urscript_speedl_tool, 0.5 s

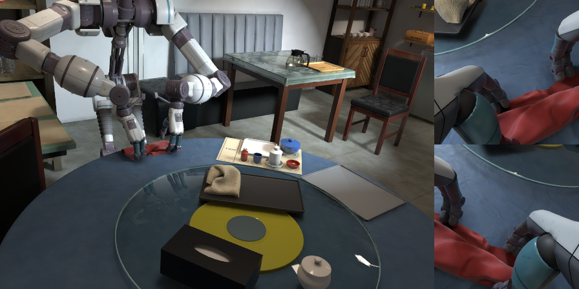R -289 758 1482, -7 91 41, 51 39 -77, 60, tips 21 18 153, 30 98 155, 5 98 154. L -165 758 1563, -34 91 23, -50 -38 78, 60, tips 21 -17 153, 30 -98 154, 6 -98 154. Base. Camera 794, 4 43 90, 100 -9 0

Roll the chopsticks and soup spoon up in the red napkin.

speedl(in_tool([0.001, 0.051, -0.022, 0.00, 0.00, 0.00]), a=5) # right
rq_move(119) # right
set_thumb([0.000, 0.000, 0.000]) # right
set_index([0.000, 0.000, 0.000]) # right
set_middle([0.000, 0.000, 0.000]) # right
speedl(in_tool([-0.001, -0.050, -0.022, 0.00, 0.00, 0.00]), a=5) # left
rq_move(114) # left
set_thumb([0.000, 0.000, 0.000]) # left
set_index([0.000, 0.000, 0.000]) # left
set_middle([0.000, 0.000, 0.000]) # left
set_base([0.000, 0.000, 0.000])
